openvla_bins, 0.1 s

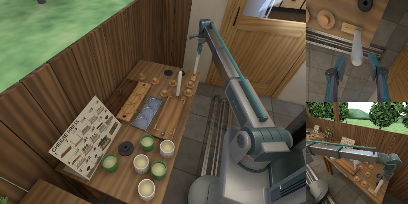R 397 -439 1444, 1 69 72, 2 -72 69, 44. Base. Camera 1030, -1 -68 -73

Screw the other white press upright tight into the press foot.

128 132 132 128 128 128 116 128 128 128
